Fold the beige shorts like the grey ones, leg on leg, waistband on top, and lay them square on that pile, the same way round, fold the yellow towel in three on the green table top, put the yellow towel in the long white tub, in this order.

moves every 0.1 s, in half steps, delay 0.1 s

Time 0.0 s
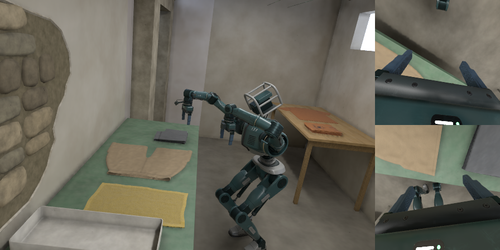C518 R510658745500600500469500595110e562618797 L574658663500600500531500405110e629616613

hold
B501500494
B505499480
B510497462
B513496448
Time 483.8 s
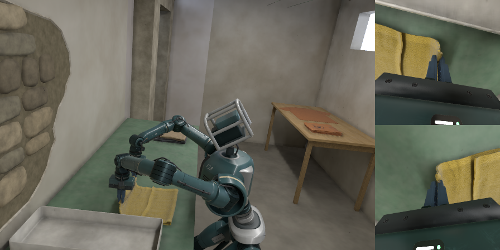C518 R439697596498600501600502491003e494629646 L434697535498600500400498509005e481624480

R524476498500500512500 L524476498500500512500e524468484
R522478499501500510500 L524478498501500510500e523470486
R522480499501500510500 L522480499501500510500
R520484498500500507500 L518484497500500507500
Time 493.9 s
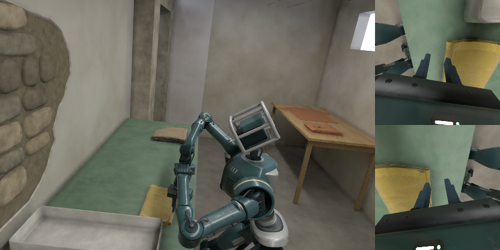C518 R507702591500600500599500517032e535623656 L501701529500600501406500534033e510671458

R481486505497468501503 L479486499502532501503e501462487
R476488504499468502500 L478486498502532501500e502466489
R472486504499468502503 L475486499503534499503e501466494
R472488504497466501500 L471490499504534500500
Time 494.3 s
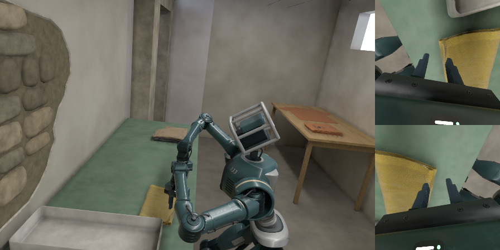C518 R503699591499600498592501539038e535625658 L497698529500600502417499555039e510663456

R472492504497464501504 L469492500503534502504
R471494506497464501500 L471494499502534501500
R471496506497464501500 L472494500502536501500
R474498505496466502500e496506500 L474498501503536502500
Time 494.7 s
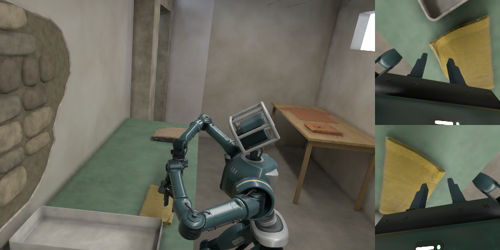C518 R497697593500600496579503562045e534628658 L491696528500600504433497574046e510660456

R477500503498466503503 L477502500503534502503
R477502503498466503500 L477504500503534502500
R477504503498466503500 L477504500503534502500
R476506504498468503500 L478506501502532504500
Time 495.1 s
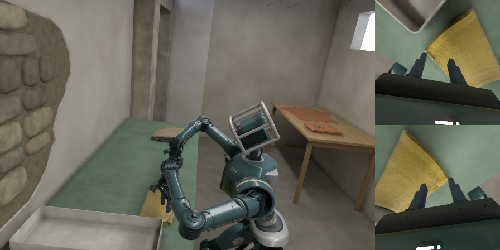C518 R491697593499600494560505580048e533629658 L485697528500600507455494589049e510661456

R479508504498468503503 L479508499502532504500
R480510502498468503500 L481510500503530502500
R482510503498470503500 L481510500503528502504
R482512503498474503500 L481510500501528503500
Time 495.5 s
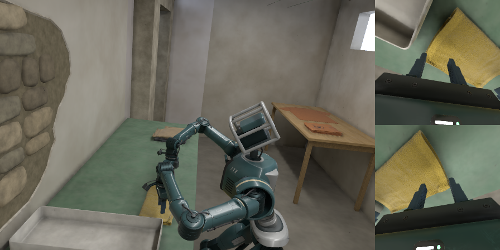C518 R487699594499600492539508592051e532633658 L481698529500600509477492597049e510662457

R483512501497476501500 L484512500501526503500
R485512502497476501500 L486512501502524501500
R487512502499478502503 L486512501503522502500
R487512502498480503500 L487512502503520502500
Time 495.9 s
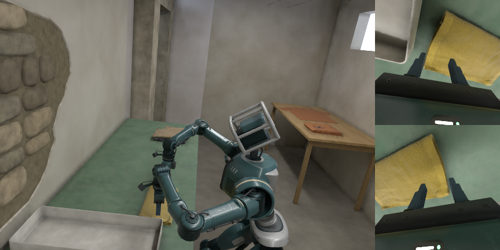C518 R483701595499599490521510597051e530636658 L477701529501600510497490599053e509663458

R490510501499484502500 L491510499502516501500
R495506501499490502500 L494506499500510500500
Re499494497 L497502501
R500500500500500500500
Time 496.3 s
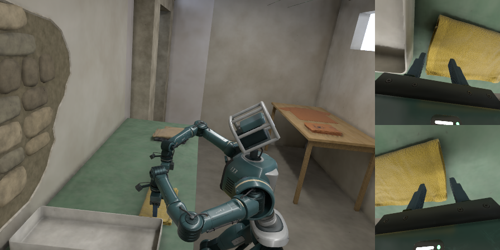C518 R481703595499599489509511599054e529638658 L475702529501599511509489599053e509664458

hold
hold
R500504500 L500504500
R500508500 L501510498
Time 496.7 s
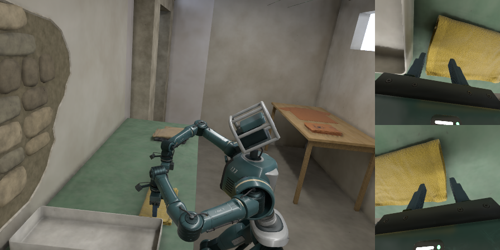C518 R481703595499599489509511599054e529637658 L475703529501599511509489599053e509664458

R500512500 L501512498
R500512500 L500512500
R500512500 L500512500
R500512500 L500512500
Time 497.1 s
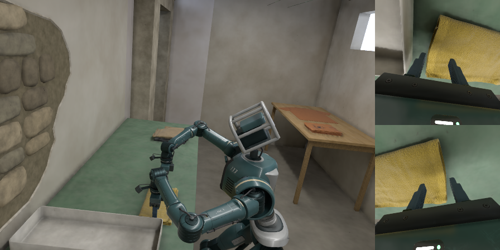C518 R481706595499599489509511599054e529638658 L475705529501599511509489599053e509665458

R500512500 L500512500
R500512500 L500512500
R502512501 L501512498
R502512501 L501512498
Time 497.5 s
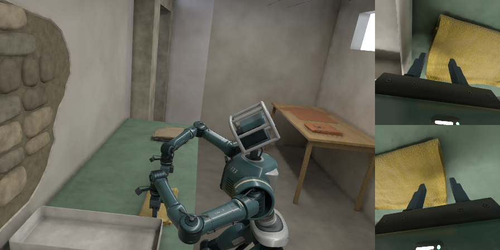C518 R481708595499599489509511599054e529639658 L475708529501599511509489599053e510667458

R500510500 L500510500
R498510499 L500510500
R498510499 L500512500
R500512500 L500512500
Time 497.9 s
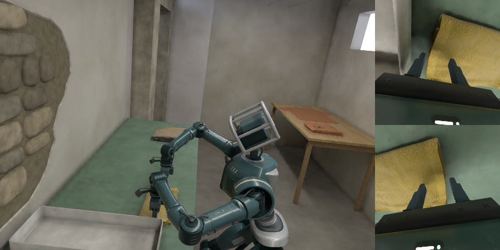C518 R481711595499599489509511599054e528640658 L475710529501599511509489599053e510668457

R502512501 L500512500
R502512501 L500512500
R500512500 L501512498
R500512500 L499512497
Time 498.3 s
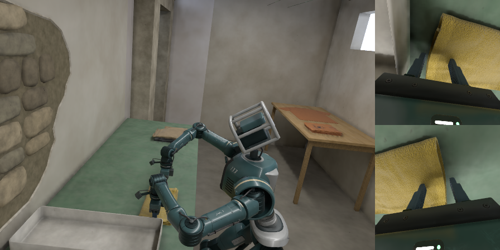C518 R481713595499599489509511599054e528641658 L475713529501599511509489599053e510669457

R500510500 L498512499
R500510500 L500512500
R500512500 L500510500
L500508500
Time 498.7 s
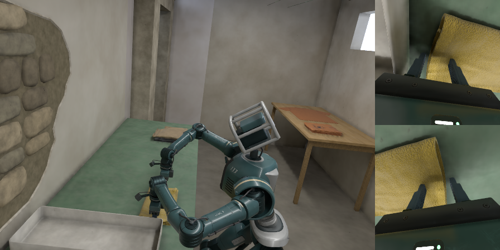C518 R481716595499599489509511599054e528642658 L475715529501599511509489599053e511670457

L500506500500498500500
hold
hold
R500506500 L500506500
R500506500500502500494 L500508500500500500495
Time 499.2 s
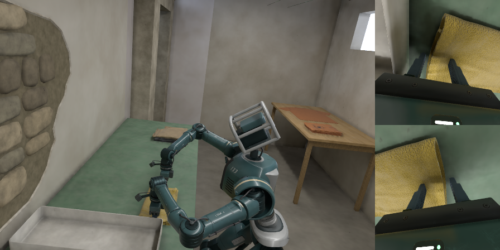C518 R481716595499599489509511599054e528643658 L475715529501599512508488599053e511670457

R499504497496502500500 L501506503504500500500
R499502495491500499490 L501504503507500500493
R499504495491500499500 L500504504507500500500
R499504497496500500494 L501504503503500499495
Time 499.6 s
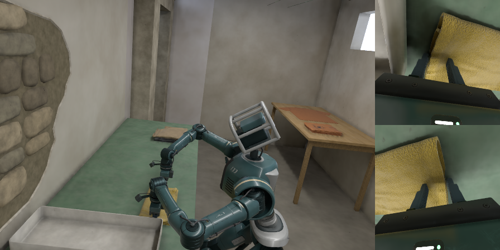C518 R481716594499599484509516598044e528644659 L475715530500599517508483598042e512671456

R500502496 L501504505
R500502496501500498494 L500504504498500499494
R499502495 L501504505
R500504496503500499494 L501504503498500499494
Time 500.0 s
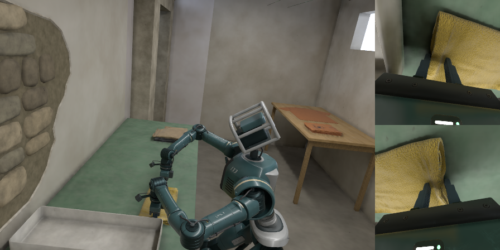C518 R481716593499598482509518598033e528644659 L475715531501598518508482598033e511671456

R500502496 L500504504
R499502497500500500494 L500504504498500499494
R500504496500500500500 L501504505
R500506496501500498494 L501506503498500499494
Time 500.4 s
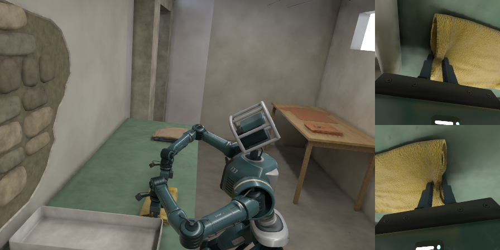C518 R481716592498598482509518598022e528644658 L476715532501598518508482598022e511671457

R499504495 L500506504
R500506496503500499494 L501508503498500499493
R500506493 L500508504
L501510503
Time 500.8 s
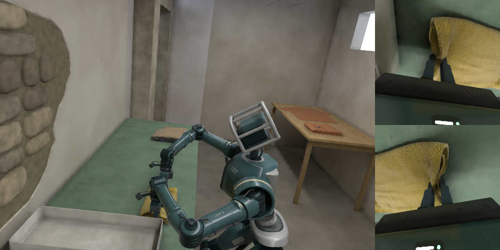C518 R481716590498599483509517598014e527644657 L476715533501598518509482598014e510671458

R499506497 L501510503
R499506497500500500494 L501508503498500499494
L501510503
R501508498501500498494 L501510503498500499494
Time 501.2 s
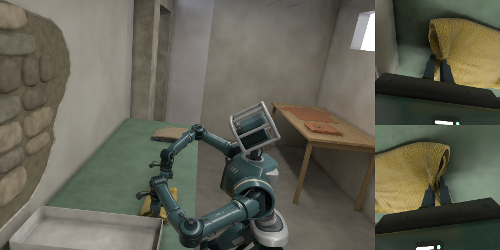C518 R481715590498599483509517598011e526644657 L476715534501598518509482598013e510671458

R501508498501500498494 L501510503498500499494
R500510500501500498495 L499510502498500499494
R500510500500500500495
R500510500499500497495
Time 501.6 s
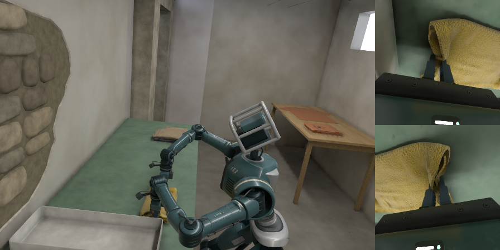C518 R481715590498599483509517598010e526644657 L476714534501598518509482598011e510671458

hold
hold
hold
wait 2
R501496498 L501498503
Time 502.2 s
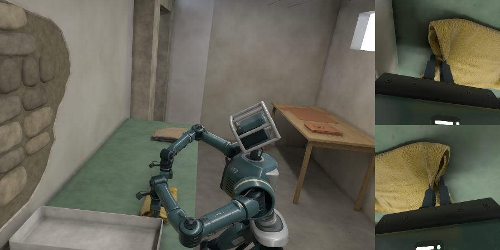C518 R481715590499598483509518598010e526644657 L476714534501598518509482598011e510671458

R500484496502498501500e500484496 L500486504
R500472496e501478494 L500474507
R500464496 L500462507
R500456496 L501454505501500498500
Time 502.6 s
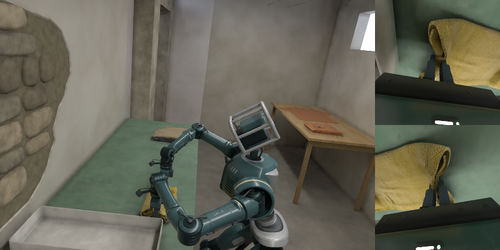C518 R481711589498599484509516598008e527642656 L476711535501598517509483598011e509670459

R499450495497500501500 L500450504
R499448495496500500500 L500448504503500499500
R500448496496498500500 L500446504504500500500
R500446496 L500448504
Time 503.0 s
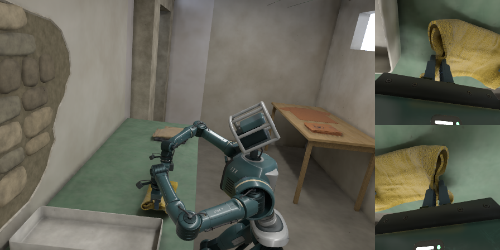C518 R480700588498598482509518598008e528638656 L476700536502598519509481598011e508666461

R500446496497500501500 L500448504503500499500
R500448496 L501448503
R499450497e507476497 L501450503
R501454498e506476494 L501454503
